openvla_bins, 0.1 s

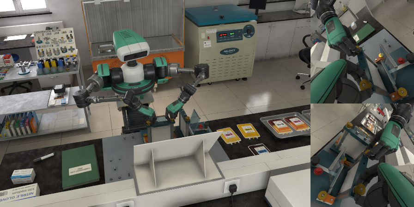R -41 115 1654, 4 85 53, 99 -8 6, 20, tips 15 28 124, 24 62 125, 7 63 125, -10 42 57, -22 41 52. L 106 94 1676, 3 85 53, 95 -20 26, 17, tips 23 -30 124, 25 -64 126, 6 -61 124, -9 -41 57, -21 -41 52. Base. Camera 1187, -4 -85 -52

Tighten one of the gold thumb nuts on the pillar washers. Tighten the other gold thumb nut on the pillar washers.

128 128 128 128 128 128 12 128 128 128 128 128 128 128 128 128 128 129 127 128 128 128 128 128 128 128 128 128 7 128 128 128 128 128 128 128 128 128 128 128 128 128 128 128 128 128 128
